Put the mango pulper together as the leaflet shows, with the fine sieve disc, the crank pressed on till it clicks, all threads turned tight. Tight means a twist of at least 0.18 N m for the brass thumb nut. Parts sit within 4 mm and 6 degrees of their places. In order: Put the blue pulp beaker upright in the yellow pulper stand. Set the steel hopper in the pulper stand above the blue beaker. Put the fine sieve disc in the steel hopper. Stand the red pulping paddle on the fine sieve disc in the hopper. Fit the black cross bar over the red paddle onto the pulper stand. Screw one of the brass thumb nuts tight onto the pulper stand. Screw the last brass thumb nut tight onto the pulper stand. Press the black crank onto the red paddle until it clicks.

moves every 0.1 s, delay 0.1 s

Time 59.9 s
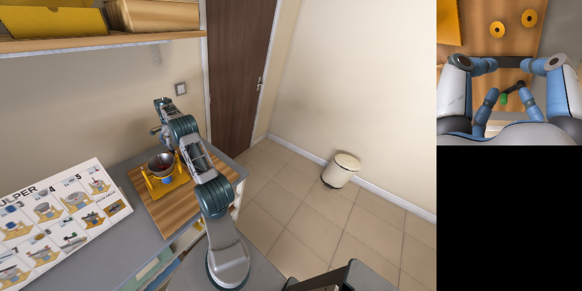C542 R428651426500600500498500600056t500462658i537500658m500537658r462500657e467581365

R500510500
R500522500
R499532500
R499535500
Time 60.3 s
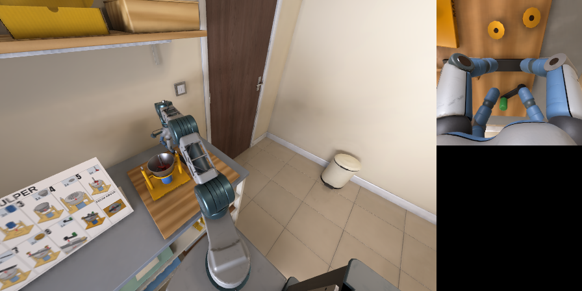C542 R428659426500600500498500600056t500462658i537500658m500537658r462500657e467582366

R500530499500499500500
R500521500
R500510500
hold
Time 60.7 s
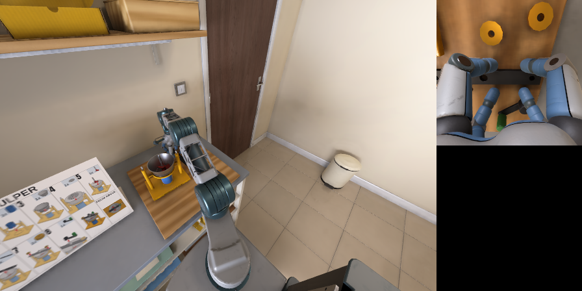C542 R428668426500600500497500600056t500462658i537500658m500537658r462500657e466585367

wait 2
R500500500
Rt500505500i495500500m500495500r504500500
hold
Rt500505500i495500500m500495500r504500500
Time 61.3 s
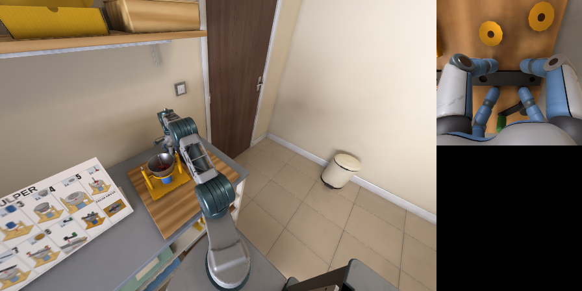C542 R428669426500600500497500600049t500466658i534500658m500534658r465500657e466585368

Rt500505500i495500500m500495500r504500500
Rt500505500i495500500m500495500r504500500
Rt500505500i495500500m500495500r504500500
Rt500499500i499500500m500500499r504500501
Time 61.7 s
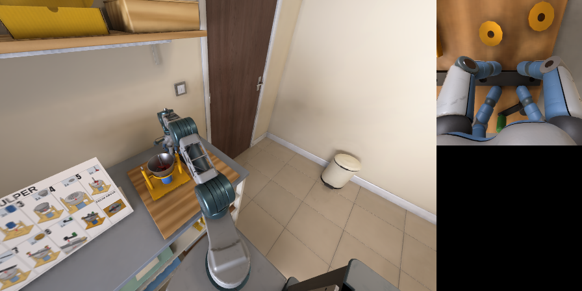C542 R428669426500600500497500600041t500470658i530500658m500531658r468500657e466585368

Rt500502499i496500498m500496498r503500499
Rt500506497i491500496m500490496r508500497
Rr507500497
hold
Ri494500498
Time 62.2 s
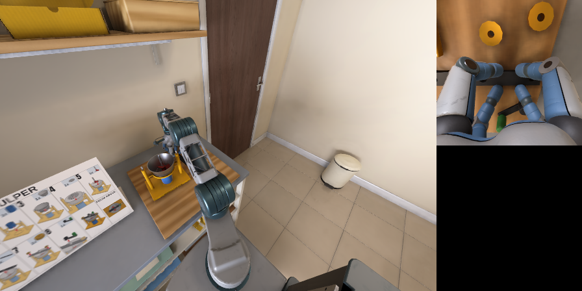C542 R428668426500600500497500600031t500475656i525500656m500525656r473500656e466585368

R500495500500499500500t500503499i495500498m500494498r504500498
R500483499500497500500i493500498m500493498r505500498
R495468495500491500500t500504499i492500497m500492497r506500497
R488454486500481500500i491500496m500491496r507500497
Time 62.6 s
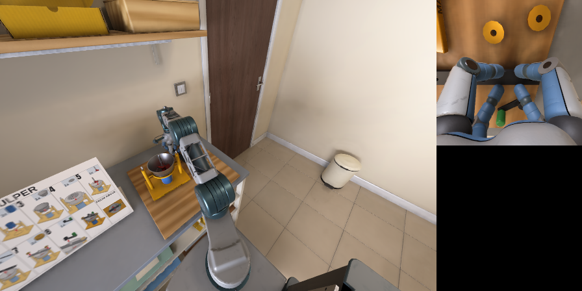C542 R428663426500600500493500600031t500475656i525500656m500525656r474500656e466583367

R478449476500474500500t500505498i490500496m500489496r508500497
R471451468500472500500t500506497i489500495m500488495r509500496e492486482
R468455462499471500500i488500495
R469458459499471499500r510500496
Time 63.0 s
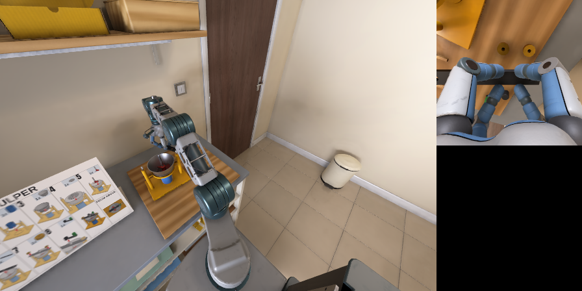C542 R416640413499600500452499588030t500476656i525500656m500525656r474500656e464575358

R474459454500471499500t500506498
R482460449500471500500
R496461447500471500500
R510463446499471499500
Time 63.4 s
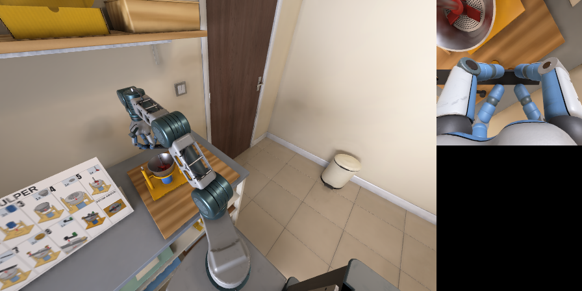C542 R409625394499600501423499563030t500476656i525500656m500525656r474500656e463569349

R521468446499471499500
R528474447500472499500e535472464
R527485455500475500500e533479472
R519499466499481499500e531493490
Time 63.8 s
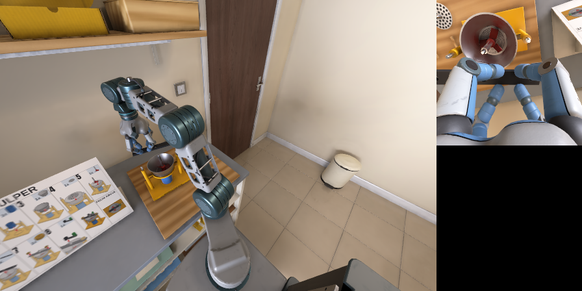C542 R417611372499600501403499525030t500476656i525500656m500525656r474500656e475557335

R513507480499489499500e523500502
R508507491499495500500
R502506497499499500500
R499504499
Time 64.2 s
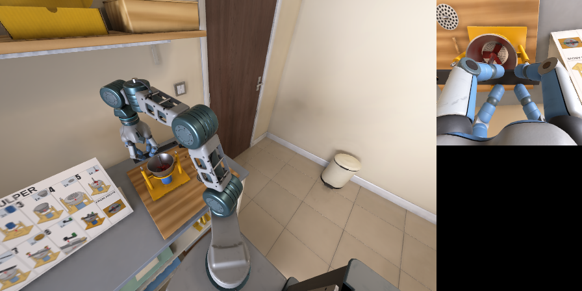C542 R422612364500600500401500511030t500476656i525500656m500525656r474500656e485556333

hold
hold
R500502500
R501503500
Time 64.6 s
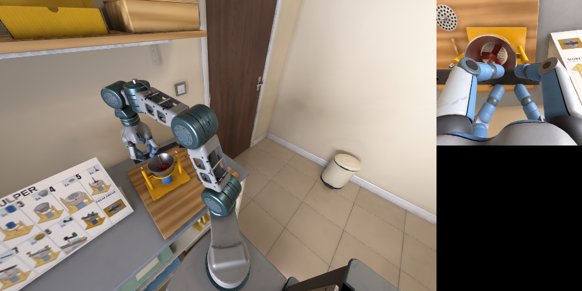C542 R422612364500600500401500511030t500476656i525500656m500525656r474500656e485556333

R502504500
R502505500
R501506500
R501506501500501500500
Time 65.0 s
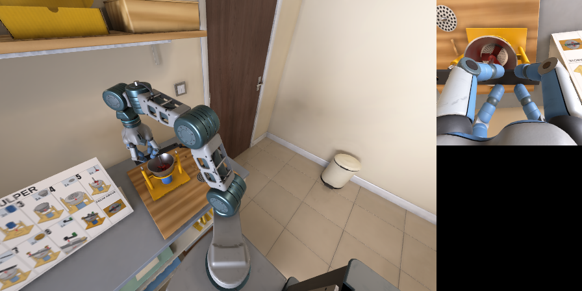C542 R422614364500600500401500511030t500476656i525500656m500525656r474500656e486557334

R500506500
R500506499
R500505500
R501505500
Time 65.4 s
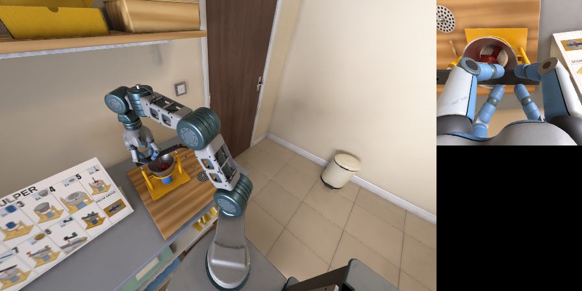C542 R422617364500600500401500512030t500476656i525500656m500525656r474500656e487560336

R500505500
R500506500
R500505500
R500505500
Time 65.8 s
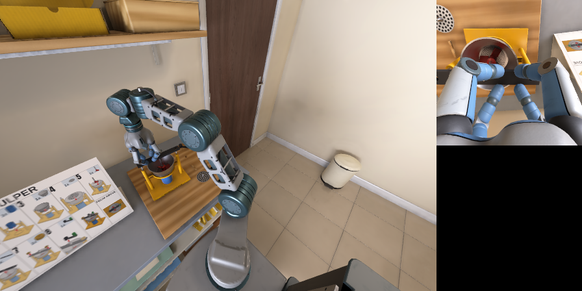C542 R422619364500600500401500512030t500476656i525500656m500525656r474500656e487563337

R500500500
hold
hold
hold
